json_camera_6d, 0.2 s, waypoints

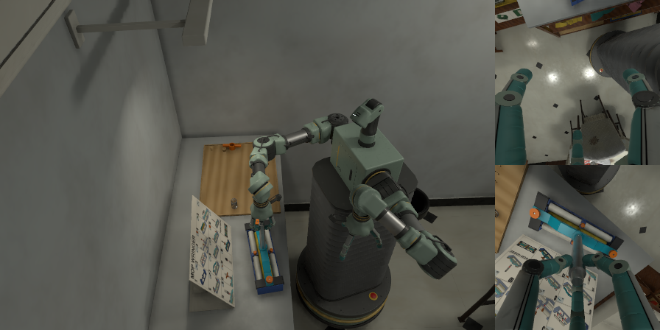R 60 252 1673, 5 70 71, 11 70 -70, 19, tips 0 -17 146, 15 8 146, -16 9 145. L 382 271 1424, 6 70 71, -30 -66 68, 142, tips 0 82 147, 71 -41 147, -71 -41 147. Base. Camera 1624, -6 -70 -71
{"right": {"position": [0.060, 0.252, 1.673], "rotation": [0.992, -0.115, 0.045, 0.114, 0.704, -0.701], "gripper": 0.019, "thumb": [0.000, -0.017, 0.146], "index": [0.015, 0.008, 0.146], "middle": [-0.016, 0.009, 0.145]}, "left": {"position": [0.382, 0.271, 1.424], "rotation": [-0.952, 0.253, -0.173, -0.301, -0.665, 0.684], "gripper": 0.142, "thumb": [0.000, 0.082, 0.147], "index": [0.071, -0.041, 0.147], "middle": [-0.071, -0.041, 0.147]}, "base": [0.000, 0.000, 0.000]}

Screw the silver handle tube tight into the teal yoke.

{"right": {"position": [0.061, 0.252, 1.672], "rotation": [0.997, -0.079, 0.008, 0.062, 0.710, -0.701], "gripper": 0.004, "thumb": [0.000, -0.005, 0.140], "index": [-0.001, 0.000, 0.136], "middle": [0.000, 0.000, 0.137]}, "left": {"position": [0.382, 0.271, 1.424], "rotation": [-0.952, 0.253, -0.173, -0.301, -0.665, 0.683], "gripper": 0.142, "thumb": [0.000, 0.082, 0.147], "index": [0.071, -0.041, 0.147], "middle": [-0.071, -0.041, 0.147]}, "base": [0.000, 0.000, 0.000]}
